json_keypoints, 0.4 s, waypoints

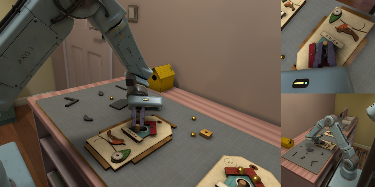R 434 -152 46, -59 -61 -52, -72 70 0, 10. Base. Camera 132 -457 332, 65 64 -40, 72 -69 7
{"arm": {"points": [505.0, -78.8, 109.1, 444.8, -162.9, 46.4, 423.1, -141.9, 46.3]}, "base": [0.0, 0.0, 0.000]}

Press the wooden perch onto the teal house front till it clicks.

{"arm": {"points": [504.8, -80.3, 109.9, 449.8, -168.9, 46.4, 417.3, -137.4, 46.7]}, "base": [0.0, -0.1, 0.000]}
